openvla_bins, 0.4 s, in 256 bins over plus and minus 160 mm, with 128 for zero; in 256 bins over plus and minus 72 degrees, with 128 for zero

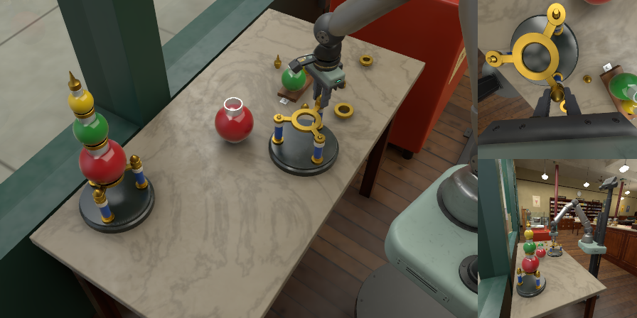R 220 -161 1357, 3 64 77, -47 -67 57, 24. Base. Camera 1085, -3 -64 -77

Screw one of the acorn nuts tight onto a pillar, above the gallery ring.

128 128 127 130 182 193 0 128 128 128
